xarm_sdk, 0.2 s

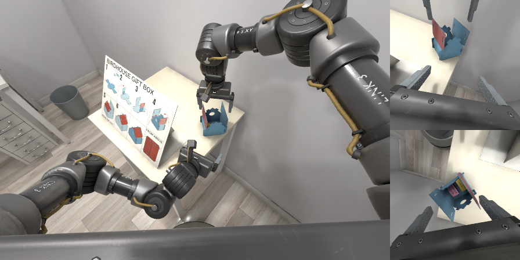R 602 -103 148, -2 -10 -100, 26 96 -10, 110. L 436 -55 90, 73 -44 -53, -51 -86 0, 110. Base. Camera 122 -2 692, 56 -2 -82, -4 -100 0
right.set_servo_cartesian([602.5, -103.2, 147.6, -174.3, 0.6, 164.7])
right.set_gripper_position(850)
left.set_servo_cartesian([436.1, -54.9, 90.2, 179.9, -57.9, -30.9])
left.set_gripper_position(847)
base.move(0.0, 0.0, 0.0)

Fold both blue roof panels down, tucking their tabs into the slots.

right.set_servo_cartesian([602.4, -103.6, 137.3, -171.3, -0.2, 181.2])
left.set_servo_cartesian([436.2, -54.9, 90.0, 179.9, -57.9, -30.9])
base.move(0.2, 0.0, 0.0)
